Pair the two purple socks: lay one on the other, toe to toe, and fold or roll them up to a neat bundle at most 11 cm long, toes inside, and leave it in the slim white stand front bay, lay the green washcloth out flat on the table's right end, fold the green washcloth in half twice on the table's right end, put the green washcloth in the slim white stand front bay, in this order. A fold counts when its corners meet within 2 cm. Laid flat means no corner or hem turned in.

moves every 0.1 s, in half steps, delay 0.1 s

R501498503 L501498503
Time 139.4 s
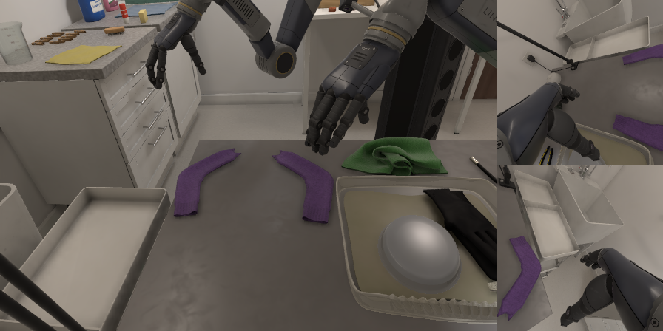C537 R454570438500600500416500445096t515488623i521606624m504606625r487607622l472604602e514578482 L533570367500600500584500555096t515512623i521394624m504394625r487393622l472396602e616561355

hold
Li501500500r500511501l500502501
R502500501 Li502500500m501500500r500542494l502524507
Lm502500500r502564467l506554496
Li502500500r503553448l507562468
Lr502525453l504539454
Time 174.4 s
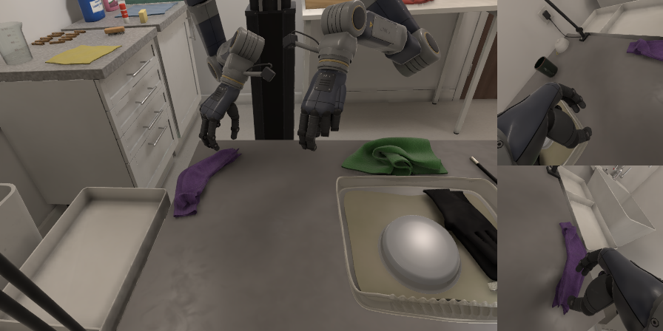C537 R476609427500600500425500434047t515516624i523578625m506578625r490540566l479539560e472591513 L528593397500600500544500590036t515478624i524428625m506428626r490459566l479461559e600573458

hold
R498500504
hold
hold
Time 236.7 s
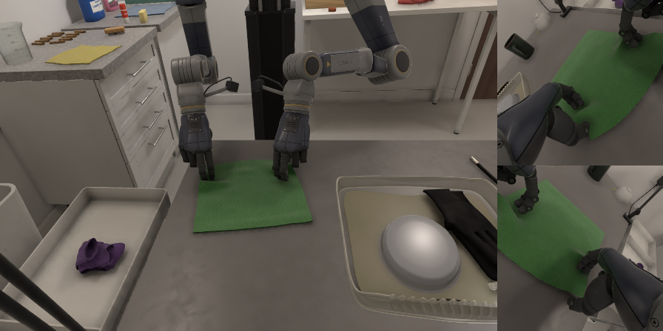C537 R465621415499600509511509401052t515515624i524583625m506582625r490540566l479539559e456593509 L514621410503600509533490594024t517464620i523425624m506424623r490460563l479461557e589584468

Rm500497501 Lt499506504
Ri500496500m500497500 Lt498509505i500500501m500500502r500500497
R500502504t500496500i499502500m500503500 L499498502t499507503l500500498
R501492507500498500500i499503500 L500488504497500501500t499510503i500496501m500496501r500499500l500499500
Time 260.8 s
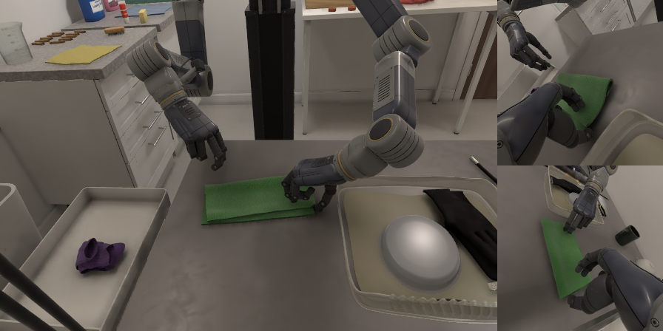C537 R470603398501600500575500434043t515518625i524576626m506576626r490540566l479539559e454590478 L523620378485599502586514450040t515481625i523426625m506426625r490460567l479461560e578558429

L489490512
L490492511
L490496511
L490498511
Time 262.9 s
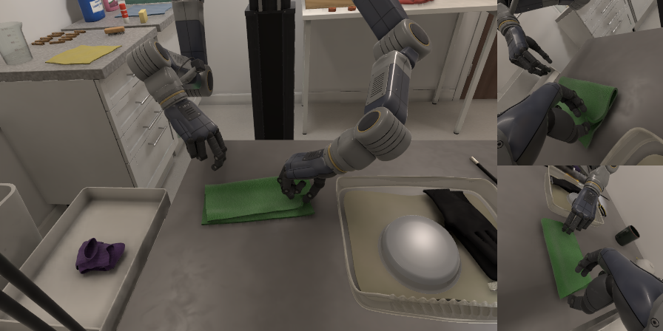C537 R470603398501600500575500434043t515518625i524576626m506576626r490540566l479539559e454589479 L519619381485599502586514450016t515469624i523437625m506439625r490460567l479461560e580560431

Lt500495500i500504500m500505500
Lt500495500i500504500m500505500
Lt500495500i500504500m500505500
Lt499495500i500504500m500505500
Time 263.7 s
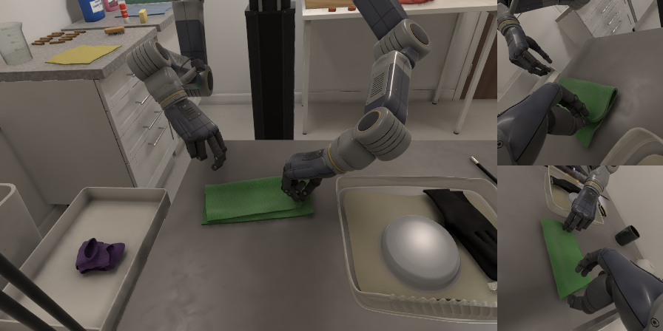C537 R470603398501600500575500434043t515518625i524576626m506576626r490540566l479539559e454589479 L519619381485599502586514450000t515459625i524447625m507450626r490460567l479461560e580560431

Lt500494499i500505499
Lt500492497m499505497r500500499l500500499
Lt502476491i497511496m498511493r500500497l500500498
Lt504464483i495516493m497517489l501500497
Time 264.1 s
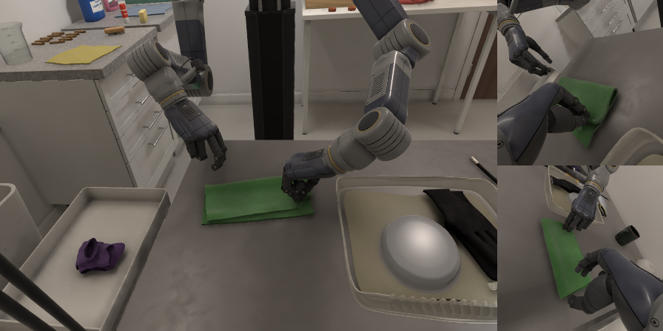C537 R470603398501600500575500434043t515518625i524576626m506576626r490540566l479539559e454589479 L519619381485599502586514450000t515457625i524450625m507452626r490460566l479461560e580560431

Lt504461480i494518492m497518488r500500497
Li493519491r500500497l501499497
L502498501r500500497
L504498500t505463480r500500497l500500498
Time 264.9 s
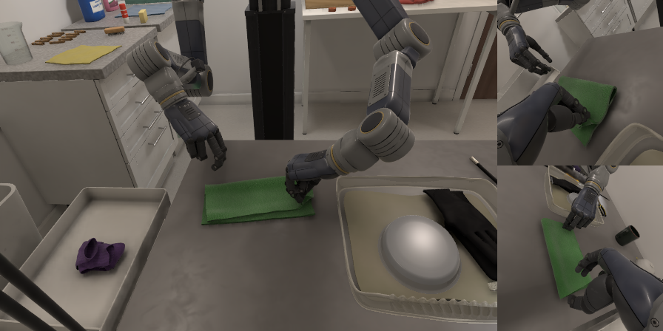C537 R470603398501600500575500434043t515518625i524576626m506576626r490540566l479539559e454589479 L520619381485599503586514450000t516452624i525452625m506454625r491460559l479460554e580560431

L507500499
L505498498r499499499l500499498
L505498498i494518491r499499499
L504500500l500499499
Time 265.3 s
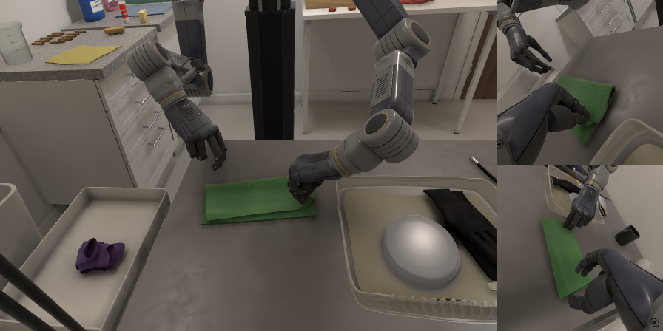C537 R470603398501600500575500434043t515518625i524576626m506576626r490540566l479539559e454589479 L522619380485599502586514450000t515452624i524451625m506454625r490459557l478459551e580560431

L504500500r500499499
L504500500
L504498500r500499499
hold
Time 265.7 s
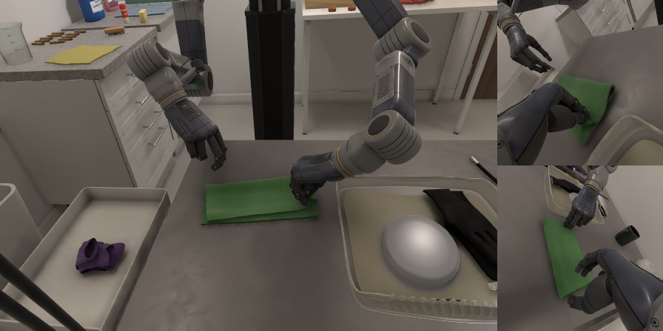C537 R470603398501600500575500434043t515518625i524576626m506576626r490540566l479539559e454589479 L523620379485599503586514450000t515452624i524450625m506454625r490458556l478458551e580559431

L502500501
hold
L499494502
L498488504
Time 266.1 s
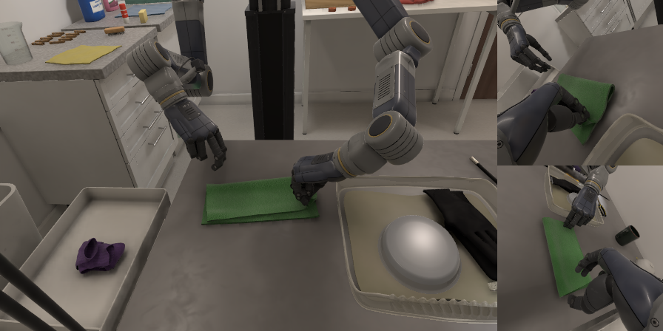C537 R470603398501600500575500434043t515518625i524576626m506576626r490540566l479539559e454589479 L523620379485599503586514450000t515452624i524450625m506454625r490457556l478458551e579559431

L498482504
L496478503
L495474502
L494474503
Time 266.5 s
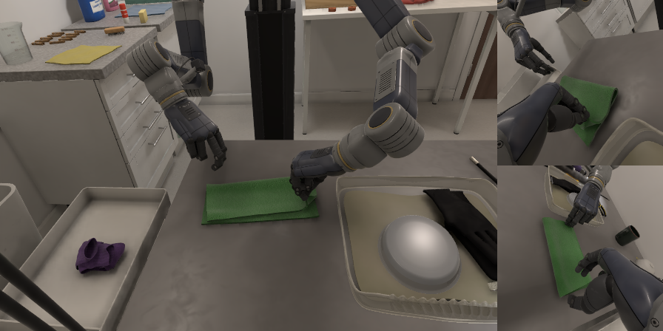C537 R470603398501600500575500434043t515518625i524576626m506576626r490540566l479539559e454589479 L522616379485599502586514450000t515452624i524450625m506454625r490457556l478458551e581559431

L495480504
L498488504
L499494502
Lt500505500i500499500m500496500r500501502l501501502
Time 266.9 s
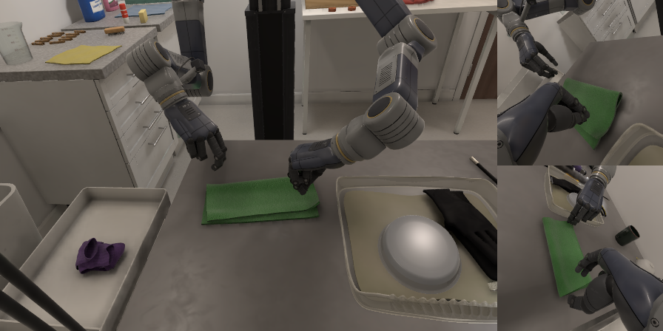C537 R470603398501600500575500434043t515518625i524576626m506576626r490540566l479539559e454589479 L522612380485599502586514450000t515452624i524450625m506454625r490457556l478458551e581558431

Lr500502505l501502505
Lr500502507l501502506
Lt500491496i497507497m500503498r500500503l500501503
Lt501484493i497509496m500506496r500499497l500499498
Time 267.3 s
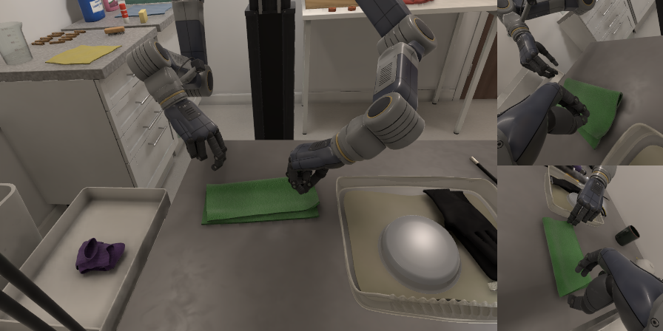C537 R470603398501600500575500434043t515518625i524576626m506576626r490540566l479539559e454589479 L522612379485599502586514450000t516455624i525448626m506451625r490459562l479460556e581558430

Lt501491497i498506498m500503499r500500497l500499498
Lt500500499i499502499m499499500r500499497l501499498
Li499502499m499498501l500499498
Lt500501499r500499500l501500500
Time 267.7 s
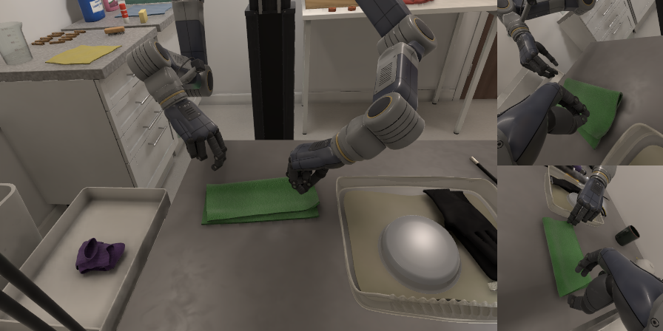C537 R470603398501600500575500434043t515518625i524576626m506576626r490540566l479539559e454589479 L522612379485599502586514450000t516454623i524448626m505451624r490458559l479459554e581558430

Lt501499499r500500501
L501498503t500504500i500498500m499495501
L502496501502500501500t500515501i502488501m500484502r500502503l500500503
L504494500503500504500t500525501i501481501m500476502r500502504l500501504
L506492501503500506500t500523501i502478501r500501503l500501503
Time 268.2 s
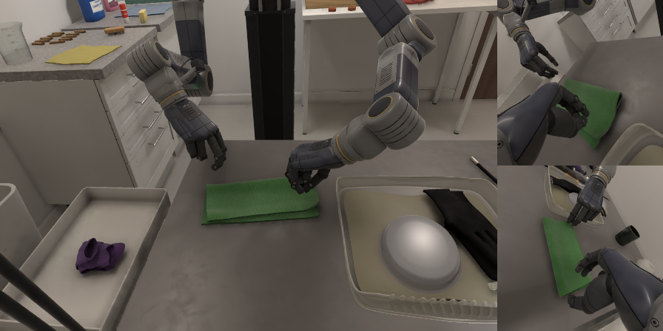C537 R470603398501600500575500434043t515518625i524576626m506576626r490540566l479539559e454589479 L522612379485599503586515450000t516459623i525445626m505446625r490459560l479459554e581558430

L509490500504498509500i499486499m501488499r500500502
L509490500504498509500m501495499r500500502l500500502
L507490499505498507500t500501500i498499499
L507490499505498507500r500500502l500500502
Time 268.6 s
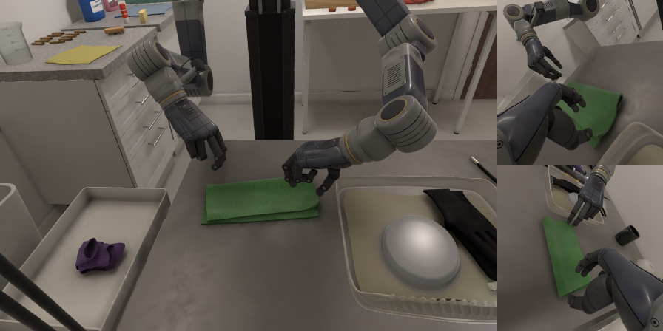C537 R470603398501600500575500434043t515518625i524576626m506576626r490540566l479539559e454589479 L523610379479598506585522452041t516481624i525425626m506426625r490460563l479460557e581558430

L507490499503498508500t499499501i499501500m500501500r500500502
L507490499503498508500l500501501
L509492500505498507500
L509496500503498506500
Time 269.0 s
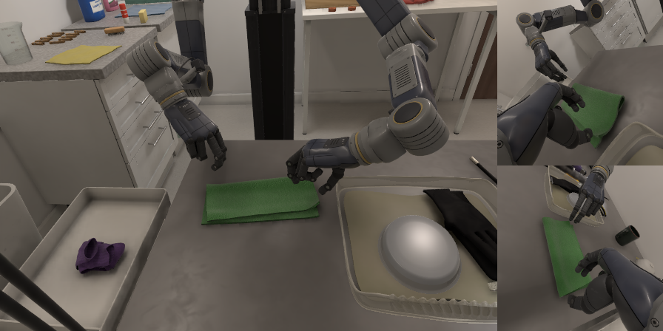C537 R470603398501600500575500434043t515518625i524576626m506576626r490540566l479539559e454589479 L525608378473596509584528454040t515481625i524426625m506426625r490460566l479460559e581557430

L506502501502500505500
L504510500
L504514500502500501500
L504518500
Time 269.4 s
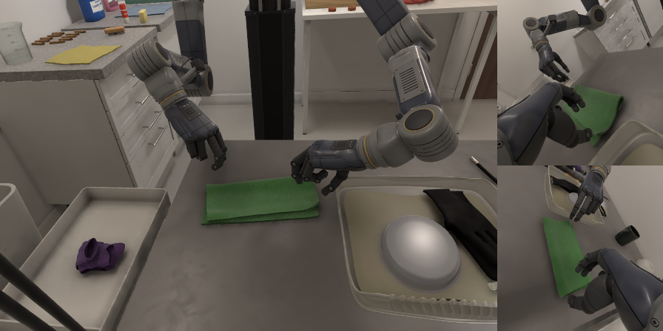C537 R470603398501600500575500434043t515518625i524576626m506576626r490540566l479539559e454589479 L526609378469594511583532455040t515481625i524426625m506426625r490460566l479461560e580557429

L503520499
L502522501
L501524503
L500526504
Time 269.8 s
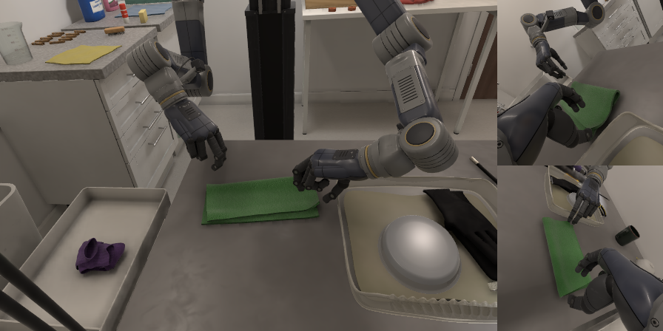C537 R470603398501600500575500434043t515518625i524576626m506576626r490540566l479539559e454589479 L527614377469594511583533455040t515481625i524426625m506426625r490460566l479461560e577556428

L498522504
L498516504
L498508504
L496502507t501501499
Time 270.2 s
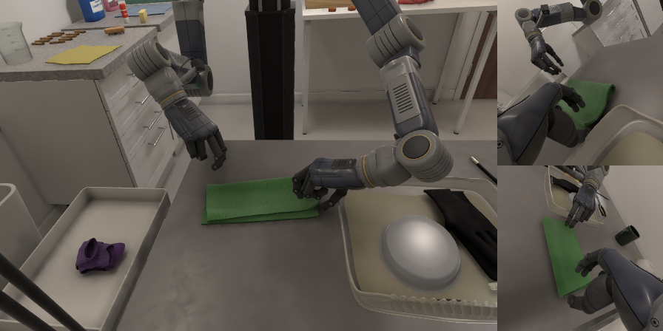C537 R470603398501600500575500434043t515518625i524576626m506576626r490540566l479539559e454589479 L527619377469594511583533455039t514480625i524426625m506426625r490460566l479461560e574556427

L493500510
L487498511
L485496512e511506506
L486494513e513504505
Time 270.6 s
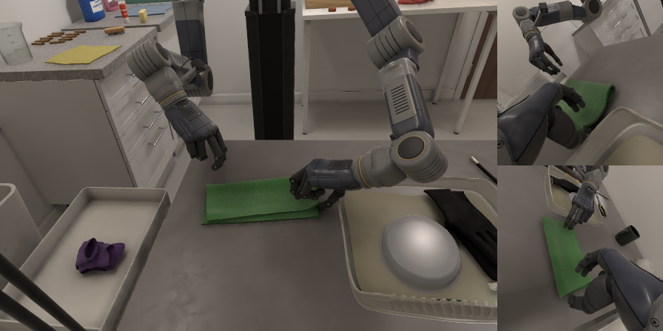C537 R470603398501600500575500434043t515518625i524576626m506576626r490540566l479539559e454589479 L525619379469594511583533455039t515480624i524426625m506426625r490460566l479461560e575558429

L487494511e507504508
L487492511
L487494511
L488496510
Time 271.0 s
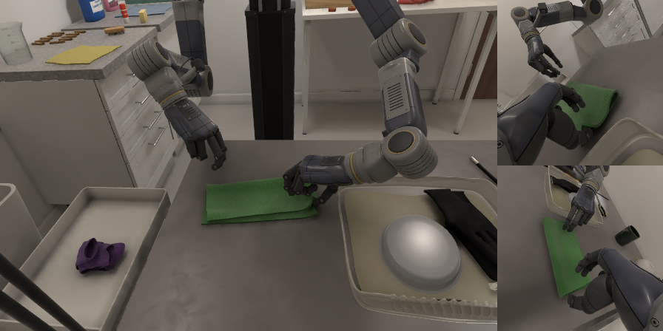C537 R470603398501600500575500434043t515518625i524576626m506576626r490540566l479539559e454590478 L522618381469594511583533455040t515481624i524426625m506426625r490460566l479461560e577560430

L488502510
L488504510
L489504508
L494502508
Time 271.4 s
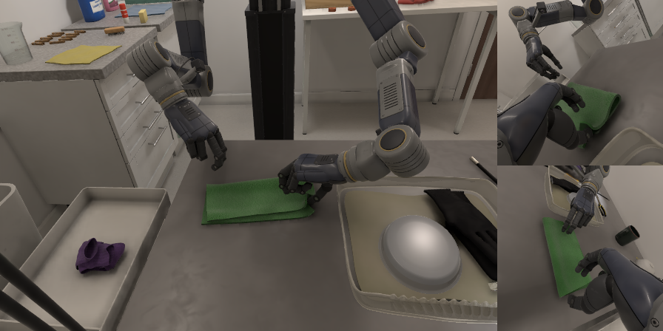C537 R470603398501600500575500434043t515518625i524576626m506576626r490540566l479539559e454590478 L519619382469594511583533455040t515481624i524426625m506426625r490460566l479461560e578561431

L497500505
Lt500500501
hold
hold
Lt499500500
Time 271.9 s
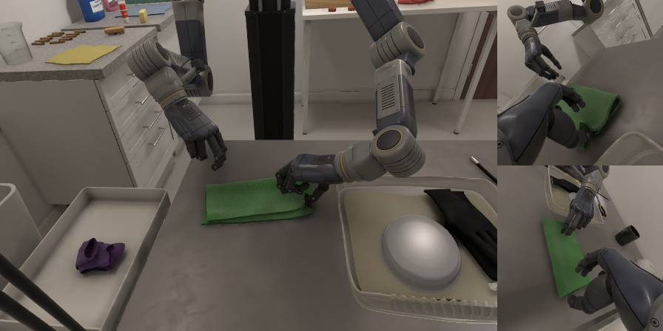C537 R470603398501600500575500434043t515518625i524576626m506576626r490540566l479539559e454590478 L519619383469594511583533455039t515480625i524426625m506426625r490460566l479461560e578562432

Lt499497500i500502500m500502500
Lt500494500i500505500m500505500
L501500503
Lt500495500i500505500m500505500
Lt500495500i500505500m500505500
Lt500495500i500505500m500505500
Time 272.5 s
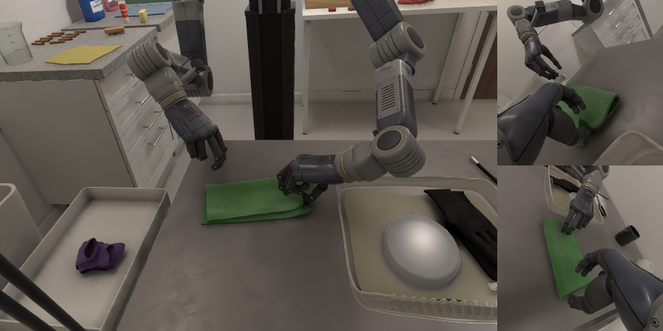C537 R470603398501600500575500434043t515518625i524576626m506576626r490540566l479539559e454590478 L519619383469594511583533455029t515475625i524431625m506431625r490460566l479461560e578562432

Lt500495500i500505500m500505500
Lt500495500i500505500m500505500
Lt500495500i500505500m500505500
Lt500495500i500505500m500505500
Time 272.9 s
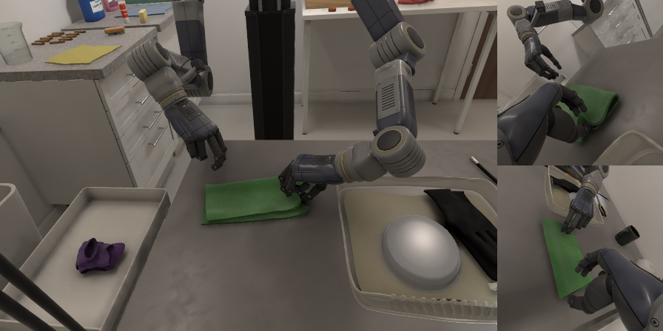C537 R470603398501600500575500434043t515518625i524576626m506576626r490540566l479539559e454590478 L519619383469594511583533455017t515469625i524437625m506437625r490460566l479461560e578562432

Lt500494500i500505500m500505500
Lt500494500i500505500m500505500
Lt500494500i500506500m500505500
Lt500494500i500506500m500505500
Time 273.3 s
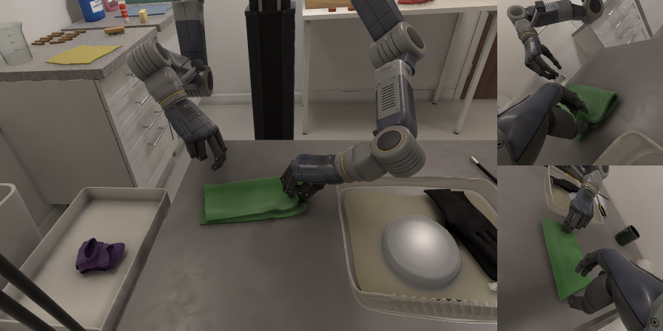C537 R470603398501600500575500434043t515518625i524576626m506576626r490540566l479539559e454590478 L519619383469594511583533455005t515463625i524443626m506443626r490460566l479461560e578562432

Lt500493500i500506500m500505500
Lt500493499i500507499m500506499
Li499507498m500507499
Lt500489497i498508498m500507498
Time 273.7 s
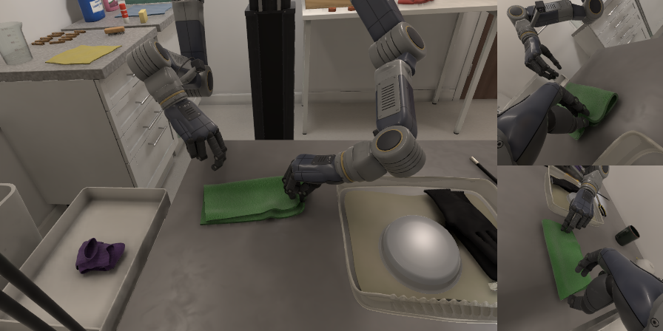C537 R470603398501600500575500434043t515518625i524576626m506576626r490540566l479539559e454590478 L519619383469594511583533455000t515461626i525447627m506446627r490460566l479461560e578562432

Lt502474491i495513495m499513494r500499498l500499498
Lt504460483i493519492m498518489r500500497l501500497
Lt505455478i492521490m498521487
L502498501r500500497l501499497
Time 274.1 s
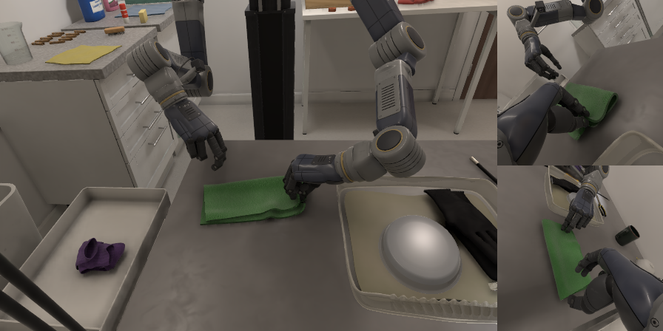C537 R470603398501600500575500434043t515518625i524576626m506576626r490540566l479539559e454590478 L519619383469594511583533455000t515461626i524449626m506448627r490459564l479461558e578562432

L504500500t505456477r500500497l501500497
L504500500
L504500500r500500497l500500498
L505498498l500500498
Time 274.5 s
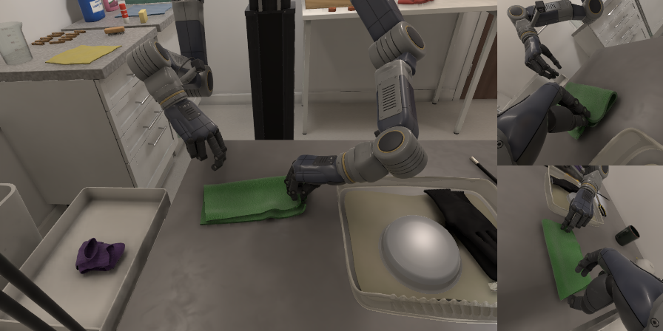C537 R470603398501600500575500434043t515518625i524576626m506576626r490540566l479539559e454590478 L519620382469594511583533455000t515459626i526451625m506449627r491460561l480461555e577561431

L505498498r499500497l500500498
L504500500r499499498l500499498
L506500501
L506500501t505457478r500499499
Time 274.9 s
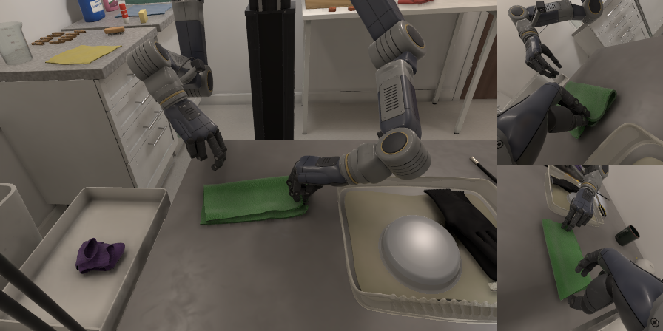C537 R470603398501600500575500434043t515518625i524576626m506576626r490540566l479539559e454590478 L521620382469594511583533455000t515459626i526450626m506449627r490460558l479460553e577561431

L505500498r500499499l500499499
L504500500r500499499
L504500500
L504500500r500499499
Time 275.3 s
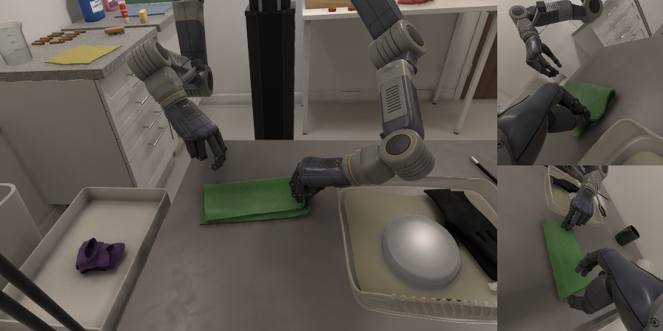C537 R470603398501600500575500434043t515518625i524576626m506576626r490540566l479539559e454590478 L522620381469594511583533455000t515459626i526450626m506449627r490459557l478459551e577560430

Lr500499499
hold
hold
L501496503
L501492503
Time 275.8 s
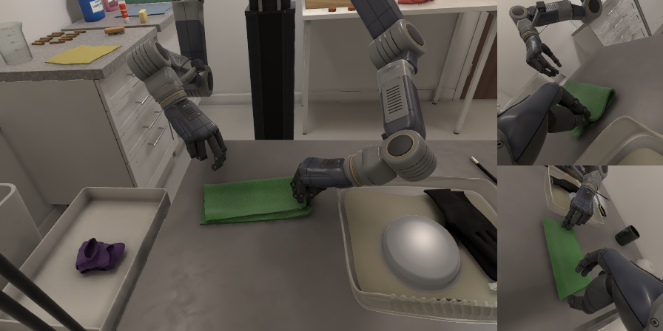C537 R470603398501600500575500434043t515518625i524576626m506576626r490540566l479539559e454590478 L522620381469594511583533455000t515459626i526450626m506449627r490458556l478459551e576560430

L501486503
L501480503
L501478503
L498476504
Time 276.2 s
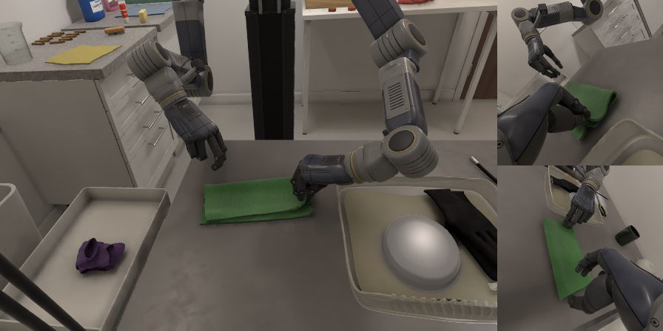C537 R470603398501600500575500434043t515518625i524576626m506576626r490540566l479539559e454590478 L523618381469594511583533455000t515459626i526450626m506449627r490458556l478459551e578560431

L498480504
L501488503
L501494503
hold
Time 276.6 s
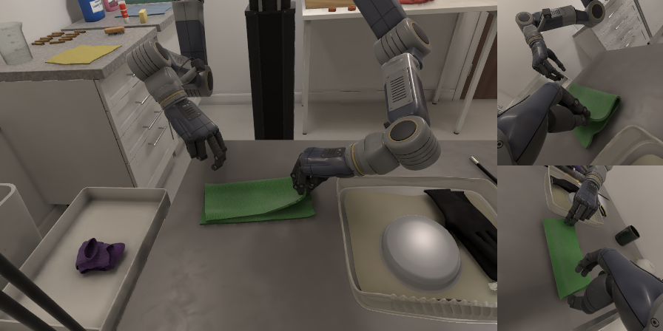C537 R470603398501600500575500434043t515518625i524576626m506576626r490540566l479539559e454590478 L522614381469594511583533455000t515459626i526450626m506449627r490458556l478459551e580560431

hold
L497494501
L496488500
L494480499
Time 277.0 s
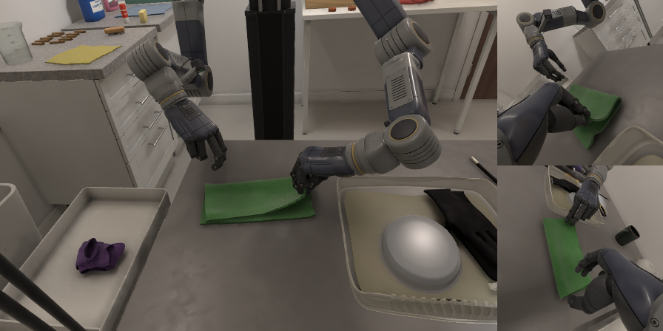C537 R470603398501600500575500434043t515518625i524576626m506576626r490540566l479539559e454590478 L522613381469594511583533455000t515459626i526450626m506449627r490458556l478459551e580560431

L492478498
L496484495500496500500
L500494491500492500500
L505504487500490500500
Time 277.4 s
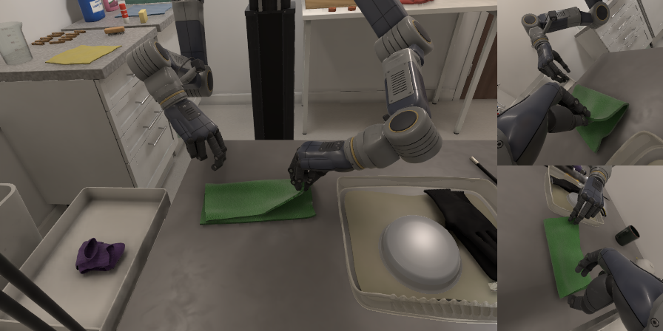C537 R470603398501600500575500434043t515518625i524576626m506576626r490540566l479539559e454590478 L521609379469594511584533457000t515459626i526450626m506449627r490458556l478459551e580559430

L507512486500490500500
L509518487
L512520490498496499500
L510518494
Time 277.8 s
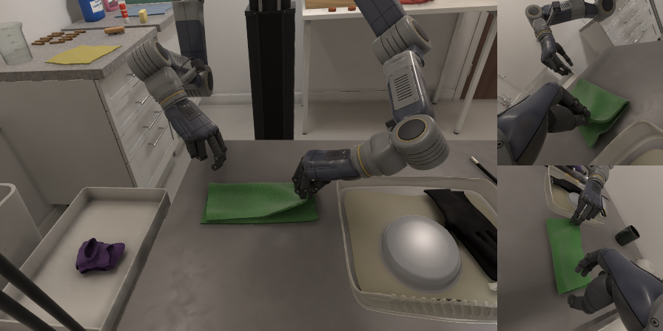C537 R470603398501600500575500434043t515518625i524576626m506576626r490540566l479539559e454590478 L523613375468594509586533462000t515459626i526450626m506449627r490458556l478459551e578558429

L509518496
L505512498
L504508500
hold
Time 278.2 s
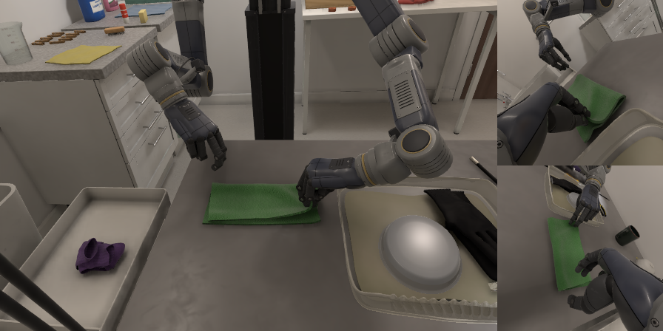C537 R470603398501600500575500434043t515518625i524576626m506576626r490540566l479539559e454590478 L525617374468594508587532462000t515459626i526450626m506449627r490458556l478459551e576557428

hold
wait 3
L500498504
hold
hold
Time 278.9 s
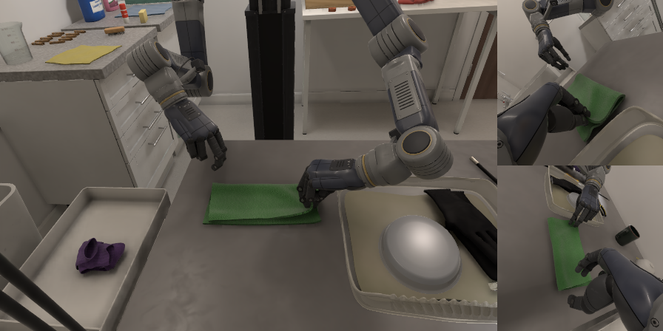C537 R470603398501600500575500434043t515518625i524576626m506576626r490540566l479539559e454590478 L525617374468595508587532462000t515459626i526450626m506449627r490458556l478459551e576557428

hold
L500500500497496496500
L502502496496494491500
L505508494494490486500
